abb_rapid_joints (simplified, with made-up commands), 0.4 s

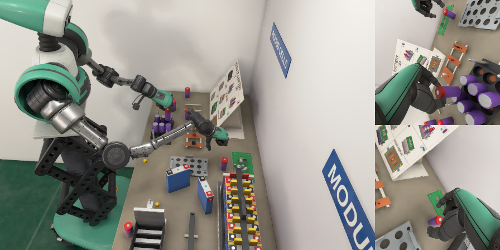R joints 43 28 -30 74 40 -64 -1, 627 -218 921, 0 0 -100, 95 31 0, 32, tips 15 14 125, 15 79 125, 6 44 74, -10 40 66, -22 39 59. L joints 29 21 -52 116 -4 -90 14, 451 51 944, 24 41 -88, -86 50 0, 15, tips 15 -25 124, 16 -63 126, 7 -45 63, -10 -43 56, -22 -42 51. Torso joints 337. Base. Camera 322 -1040 1785, 16 74 -65, 98 -20 1
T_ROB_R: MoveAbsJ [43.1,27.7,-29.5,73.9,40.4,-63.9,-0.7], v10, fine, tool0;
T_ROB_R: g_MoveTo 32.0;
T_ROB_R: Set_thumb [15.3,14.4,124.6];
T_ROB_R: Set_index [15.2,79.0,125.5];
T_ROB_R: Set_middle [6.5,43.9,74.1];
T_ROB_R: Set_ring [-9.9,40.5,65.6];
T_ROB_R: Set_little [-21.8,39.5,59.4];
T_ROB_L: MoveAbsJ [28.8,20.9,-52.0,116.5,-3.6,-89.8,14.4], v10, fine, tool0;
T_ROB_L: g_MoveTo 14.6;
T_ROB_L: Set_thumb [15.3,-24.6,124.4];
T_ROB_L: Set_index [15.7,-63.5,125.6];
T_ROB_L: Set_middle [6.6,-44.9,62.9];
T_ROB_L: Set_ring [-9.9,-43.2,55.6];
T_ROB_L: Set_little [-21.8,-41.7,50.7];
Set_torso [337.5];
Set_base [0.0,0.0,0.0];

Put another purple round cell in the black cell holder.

T_ROB_R: MoveAbsJ [48.6,24.5,-29.2,57.4,41.3,-57.2,-7.5], v200, fine, tool0;
T_ROB_R: g_MoveTo 31.8;
T_ROB_R: Set_thumb [15.2,14.6,124.6];
T_ROB_R: Set_index [15.2,78.9,125.5];
T_ROB_R: Set_middle [6.5,44.0,74.2];
T_ROB_R: Set_ring [-9.9,40.5,65.7];
T_ROB_R: Set_little [-21.4,39.5,58.5];
T_ROB_L: MoveAbsJ [28.7,21.0,-52.0,116.6,-3.5,-89.7,14.4], v10, fine, tool0;
T_ROB_L: g_MoveTo 0.1;
T_ROB_L: Set_thumb [16.2,-43.5,119.4];
T_ROB_L: Set_index [18.3,-45.6,119.6];
T_ROB_L: Set_middle [6.6,-45.0,62.9];
T_ROB_L: Set_ring [-10.1,-43.5,55.4];
T_ROB_L: Set_little [-21.2,-40.9,51.3];
Set_base [0.1,0.1,0.0];
